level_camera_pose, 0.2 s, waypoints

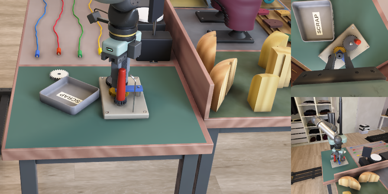R -18 581 1002, 0 100 -1, 47 1 88, 27. Camera 642, 4 53 85, 100 -8 0
R496645501500600499547501588027

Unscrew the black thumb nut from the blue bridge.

R495646501501600492564506577027
